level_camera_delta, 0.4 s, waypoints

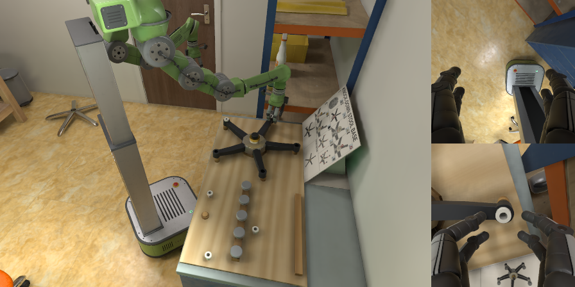R 289 910 1137, 0 100 0, 52 0 85, 54, tips 18 -33 147, 18 37 147, -18 32 147, -18 -32 147. L -141 828 1491, 0 100 0, 48 0 -88, 126, tips 18 74 147, 18 -74 147, -18 -74 147, -18 74 147. Base. Camera 991, -1 70 72, 100 2 0

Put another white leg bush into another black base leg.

R499494498499501500498t500500501i500498500m500502500r500498500 L500500500500500500500i500500500m500500500 B500500500
